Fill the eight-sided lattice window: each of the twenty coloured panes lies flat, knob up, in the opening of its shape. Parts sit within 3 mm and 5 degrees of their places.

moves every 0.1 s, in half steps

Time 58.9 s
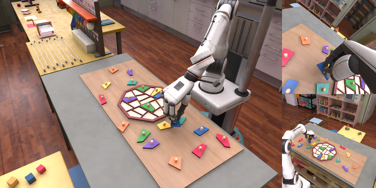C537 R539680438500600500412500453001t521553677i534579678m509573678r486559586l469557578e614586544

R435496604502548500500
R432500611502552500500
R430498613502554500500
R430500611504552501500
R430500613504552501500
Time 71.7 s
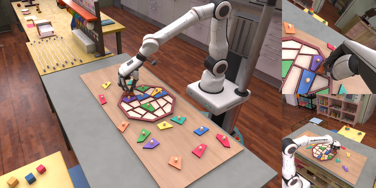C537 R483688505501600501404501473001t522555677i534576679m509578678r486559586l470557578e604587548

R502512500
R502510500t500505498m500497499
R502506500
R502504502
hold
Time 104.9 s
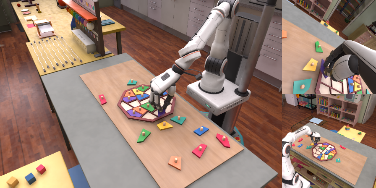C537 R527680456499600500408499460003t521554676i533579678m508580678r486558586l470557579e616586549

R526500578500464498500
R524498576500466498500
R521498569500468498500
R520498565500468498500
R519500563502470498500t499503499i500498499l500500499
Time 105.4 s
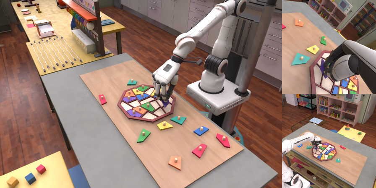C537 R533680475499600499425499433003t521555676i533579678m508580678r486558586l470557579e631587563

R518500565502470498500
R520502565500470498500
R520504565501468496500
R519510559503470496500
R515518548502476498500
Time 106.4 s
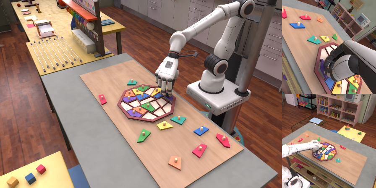C537 R539687494500600499451500413003t521555676i534578677m508580678r486558586l469557578e641589561

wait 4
R500500502
hold
R498500500
hold
hold
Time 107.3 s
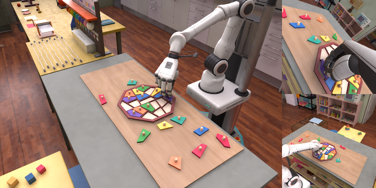C537 R539687494501600500451500413003t521555676i534578677m508580678r486558586l469557578e641589561

hold
R504502503500498502500
R506508503
R504512503
R500516502
R500514502
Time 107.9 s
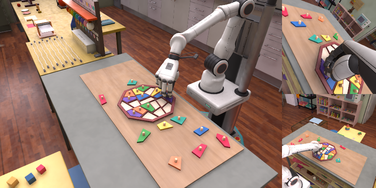C537 R540690495500600499452499412003t521555676i534578677m508580678r486558586l469557578e641589561

R500510500
R500504500
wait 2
R500502500t500501500
Rt500499500i500499500m500499500
Ri500501500m500501500
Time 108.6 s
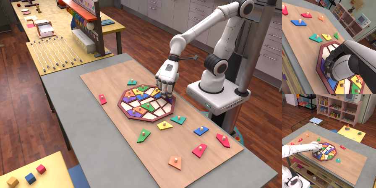C537 R540692494500600499452499412004t520553676i534578677m508580678r486558586l469557578e640589561

Rt500499500i500502500m500502500
R500500502t500498500i500503500m500503500
R500496502t500497500i500504500m500504500
R500488500t500490500i500509500m500508500r500500503l500500502
R500480500t501492500
R499470496i500506501r500501504l500500504
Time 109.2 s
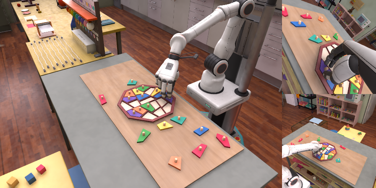C537 R540689494500600499452499412023t521544676i534588677m508589678r486558589l469557580e641589561

R496462487500502500500r500500503
R494460468500508500500r500500503
R490466447500512500500l501500502
R484478422500516500500r500499502
R480488403500522500500l501499501
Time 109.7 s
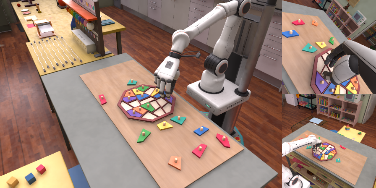C537 R537680481500600500443500418024t521544676i534589678m508590678r486557593l470557583e637588563

R478498392500524500500l500499501
R479504388498524502500l500499501
R480510390498524502500
R481516388498524502500
R480520401498522502500
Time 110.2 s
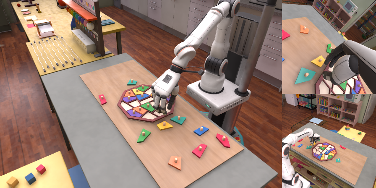C537 R531683451501600502426502433024t521544676i534589678m508590678r486557593l469555584e618586551

R486522426498516502500
R489520451497512504500
R495514475
R500508492498502502500
hold
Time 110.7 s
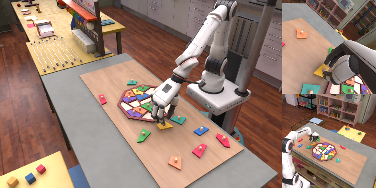C537 R529687441500600501421500439024t521544676i534589678m508590678r486557593l469555584e611587542

hold
hold
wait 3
R499498504
hold
hold
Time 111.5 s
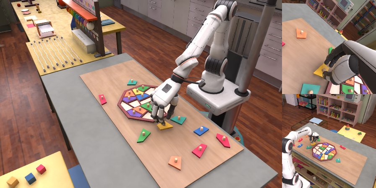C537 R528687441500600501421500439024t521544676i534589678m508590678r486557593l469555584e611587542

hold
R502510502t500504500i500494500m501495500
R502520502
R502526502498500498500t500504500i500494500m500495500
R500522502t500504500i500494500m500495500
R500514502t500504500i500494500m500495500
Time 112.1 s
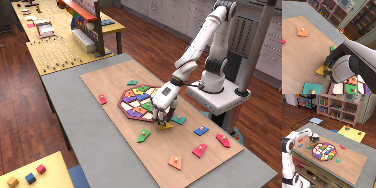C537 R529692441501600500421501439013t521548676i534582678m509584678r486557593l469555584e610587541

R500506502t500504500i500494500m500495500
Rt500504500i500494499m500494499
Rt500504500m500494499
Rt500501500i500498500m500499500
Rt500504498i499498499m500500499r499500498l501500498
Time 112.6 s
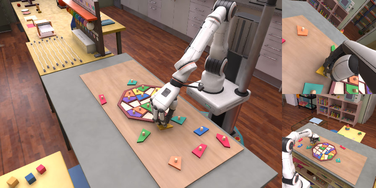C537 R529693441501600500421500439003t522552677i534575678m509577678r486557593l469555584e609587540

Rr499500496l501501496
Rt500505499i499497499m500497499r500500496
Rr500501496l500501497
hold
R502490502
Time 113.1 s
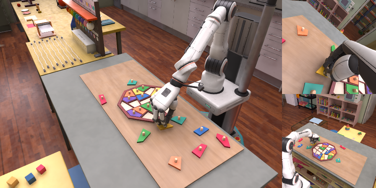C537 R529693441501600500421500439002t521552677i534575678m509577678r486558588l469557580e609587540

R502478502r500501498l501500498
R500464502
R499454506500504502500
R499452514500512500500
R501458525500520500500
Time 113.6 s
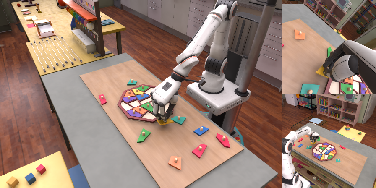C537 R529684443500600500418500443002t521552677i534575678m509577678r486558586l470557578e612587544

R503470539502534500500
R502482555502550498500
R501492569502564498500
R499498581502572500500
R500500584504576501500
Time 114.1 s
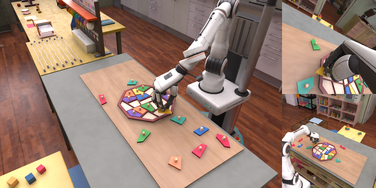C537 R529680458501600499401500488002t521552677i534575678m509577678r486558586l470557578e617586549

R500500586504578499500
R500500586504578499500
R500502584504576499500
R500504573504566499500
R498508563505558497500
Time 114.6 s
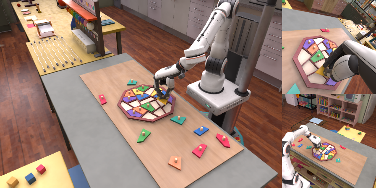C537 R529679479500600498416501554002t521552677i534575678m509577678r486558586l470557578e616586548

R499516547505544497500
R500524533504528499500
R501526518504514499500t501505498
R500526508
R500522502
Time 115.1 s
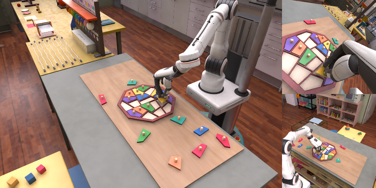C537 R529685487501600500431501572002t521552676i534575678m509577678r486558586l470557578e613586544

R500514502
R500506502
R502500502500502500500
hold
hold
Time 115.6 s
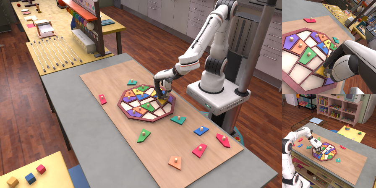C537 R529687487501600501432500573002t521552676i534575678m509577678r486558586l470557578e612587543

R500504500503500507500
R502508498506500511500
R502512498504500509500
R500512500
R499512504
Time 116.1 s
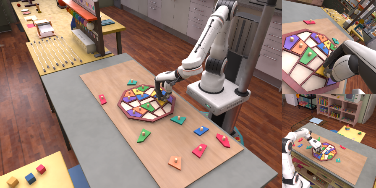C537 R529690487496600504432494573002t521552676i534575678m509577678r486558586l470557578e612587542

R501508504500500500500
R502504502
hold
hold
hold
R500500502t501502500i500499500m500499500
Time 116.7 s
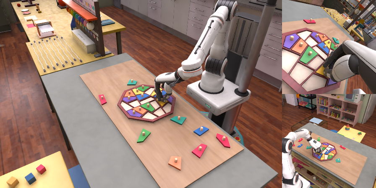C537 R529691487496600504432494573002t521552676i534575678m509577678r486558586l470557578e611587541

Rt501500500i500499500m500499500
Rt500499500i500501500m500501500
Rt500498500i500502500m500502500
Rt500498500i500503500m500503500
R500496502t500497500i500503500m500503500
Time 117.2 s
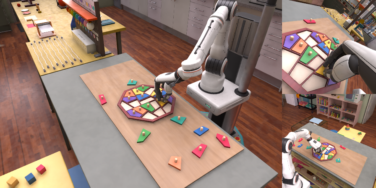C537 R529691487496600504432494573006t522551676i534577679m509579678r486558586l470557578e611587541

R500488502t500490500i500513500m500510500r500500503l500500502
R500480500r500498504l500498503
R503470496t500496500r500498504l501498504
R508462489r500500503l501499503
R518460471500502500500t500502500r500500503l501500502
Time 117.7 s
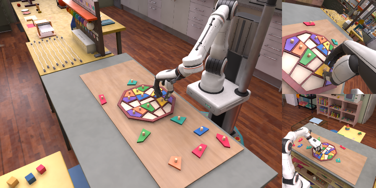C537 R529685486495600504432494573026t522542677i534590679m509589678r486557591l470555582e613587543

R528466450498506498500i499500499r500500503l500500502
R541482426497508495500l500500502
R550498408497508495500
R556512401497508495500
R552520406497508495500
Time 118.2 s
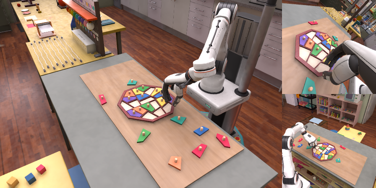C537 R540681465498600502437497577024t522544676i533590678m509589678r486557594l470555584e609589531

R543524425497508495500
R533524443497506495500
R521518465
R509510485496500497500
R503504496
